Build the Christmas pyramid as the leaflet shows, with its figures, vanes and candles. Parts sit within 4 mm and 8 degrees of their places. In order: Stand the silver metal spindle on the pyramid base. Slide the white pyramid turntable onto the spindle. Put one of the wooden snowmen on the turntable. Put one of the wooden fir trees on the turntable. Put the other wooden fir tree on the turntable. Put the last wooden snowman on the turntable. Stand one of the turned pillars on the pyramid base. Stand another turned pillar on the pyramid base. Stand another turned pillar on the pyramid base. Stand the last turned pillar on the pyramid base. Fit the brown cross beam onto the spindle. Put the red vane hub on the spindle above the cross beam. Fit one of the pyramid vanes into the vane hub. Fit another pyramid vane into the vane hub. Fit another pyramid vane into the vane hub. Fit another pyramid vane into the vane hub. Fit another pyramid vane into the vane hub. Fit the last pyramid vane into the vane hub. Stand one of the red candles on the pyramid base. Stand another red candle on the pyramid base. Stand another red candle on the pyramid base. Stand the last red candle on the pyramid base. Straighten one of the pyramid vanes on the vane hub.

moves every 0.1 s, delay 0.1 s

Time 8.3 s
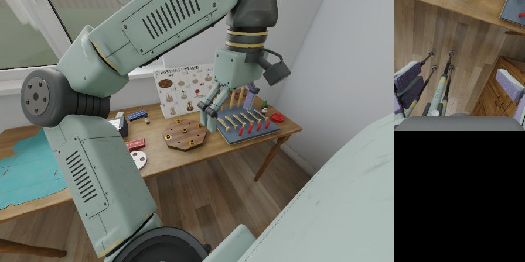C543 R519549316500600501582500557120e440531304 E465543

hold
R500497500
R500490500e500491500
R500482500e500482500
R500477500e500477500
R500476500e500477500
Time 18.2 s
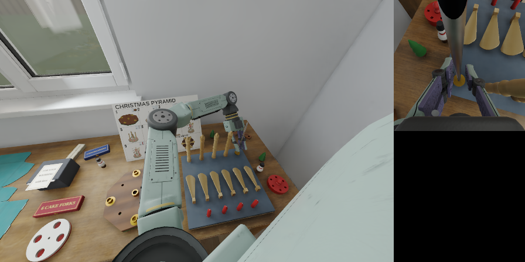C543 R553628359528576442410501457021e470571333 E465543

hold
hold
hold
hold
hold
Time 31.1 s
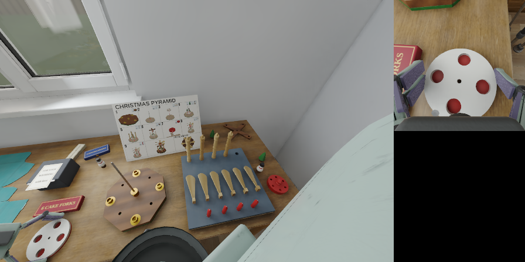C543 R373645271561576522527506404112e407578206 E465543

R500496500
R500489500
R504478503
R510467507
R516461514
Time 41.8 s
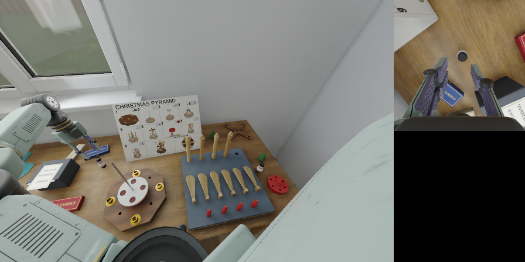C543 R374622346520598493466501406041e404563271 E465543

R505521494
R505523495499500500500
R505524497
R505522498
R504520498
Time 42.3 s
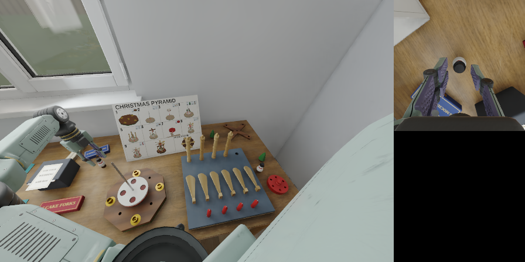C543 R376634344520598492466500406041e402567267 E465543

R503515498
R502509499
R501505500
hold
hold
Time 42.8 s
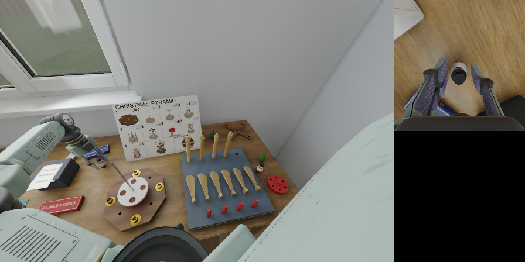C543 R378640343520598493466500406041e401570265 E465543

hold
R500500500500500500480
hold
hold
hold
hold
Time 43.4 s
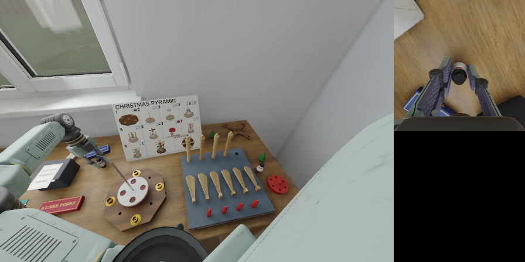C543 R378640343520598493466500406027e401570265 E465543

hold
hold
R500499500500500500493
R500496500
R500490500
R504484498500501500504
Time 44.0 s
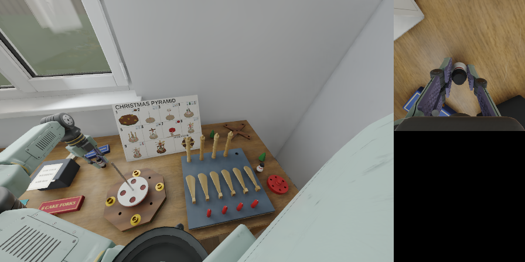C543 R378639343520598493466500406026e401570265 E465543

R512478493500503500500
R522475488500507500500
R532475483500510500500
R537477480500513499500
R538480479500515499500
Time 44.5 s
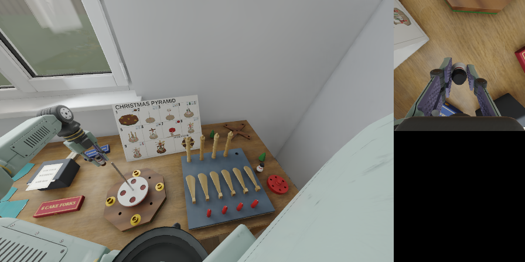C543 R386628339518598491458500409026e401562258 E465543

R538483479500516499500
R538484479500516499500
R538486479499516499500
R539488478499516499500
R539491479500515499500
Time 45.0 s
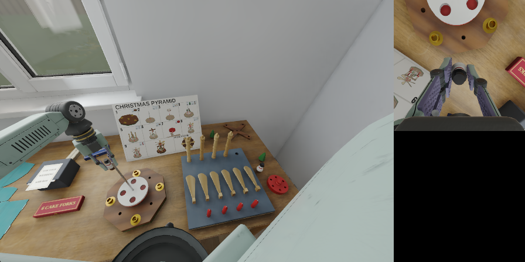C543 R407619327515598487434500425026e402554245 E465543

R539495479500514499500
R537501482499512499500
R534508486499510499500
R526511491500506499500
R514511495500503499500e498508500
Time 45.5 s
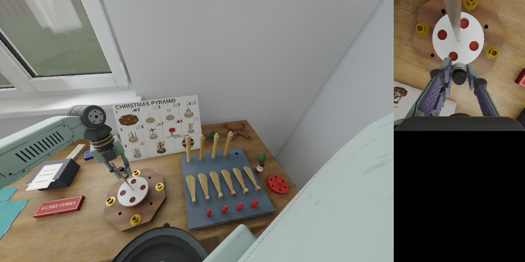C543 R427618317511598483418499443026e403550239 E465543

R506508498
hold
hold
hold
R499501500
R499504501
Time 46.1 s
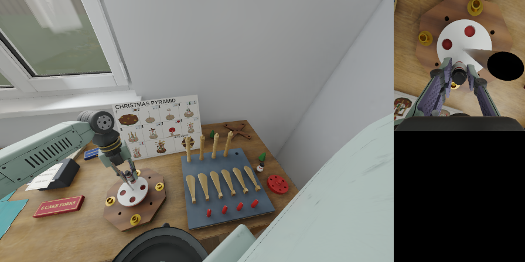C543 R431621316512598483416500445026e403552239 E465543

R499505501
R499505501
R500505500
R500505500
R500505500
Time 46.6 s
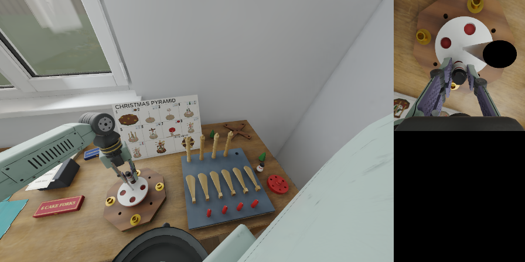C543 R431623316511598483416500445026e402553240 E465543

R500505500
R500504500
hold
hold
hold
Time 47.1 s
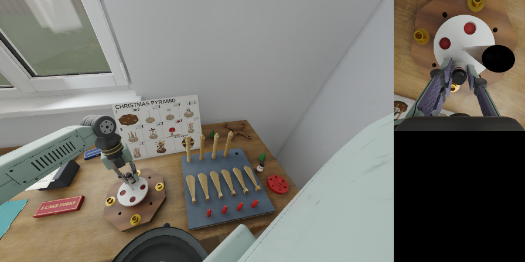C543 R431626316512598483416500445026e402554240 E465543

R500500500500501500510
R500500500500501500509
hold
hold
R500498501
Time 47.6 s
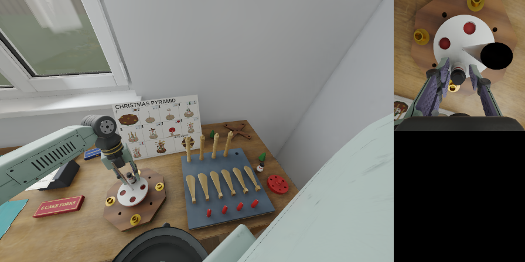C543 R431626316511598482416500446035e402554240 E465543

R499492502
R498485503
R498481503
R499479505500501500500
R501479507500504499500
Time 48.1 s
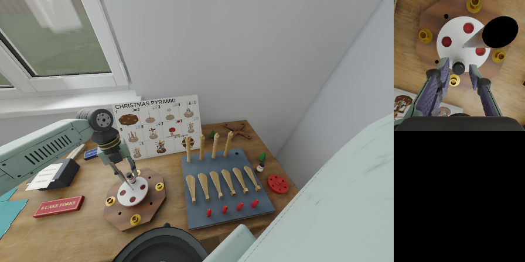C543 R430619318511598483416500446035e403552240 E465543

R505481511499508499500
R511490516499512499500
R517497519498515500500
R518502519498517500500
R518505517498517499500
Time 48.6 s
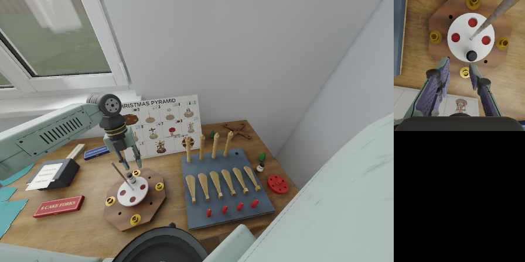C543 R435613325508597478407500464035e404549250 E465543

R517507516498517499500
R517507517498518500504
R518507517499518500500
R519508518499516500500
R518507517499514500500
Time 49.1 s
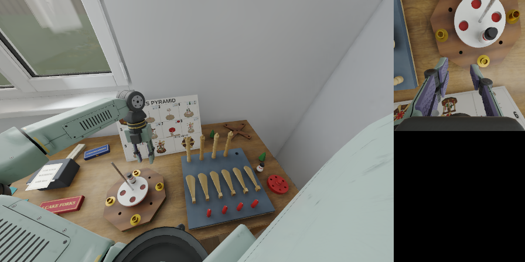C543 R445616334501596473400500496039e406552267 E465543

R516505516499511500500
R511503511499507500500
R507502507500504500500
R503501503
R501500501
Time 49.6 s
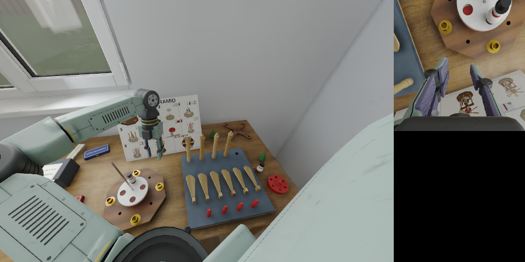C543 R451618341497596472401500511039e409554279 E465543

hold
hold
B497500500
B486501499
B471502499
R501498499500500500500 B457503498
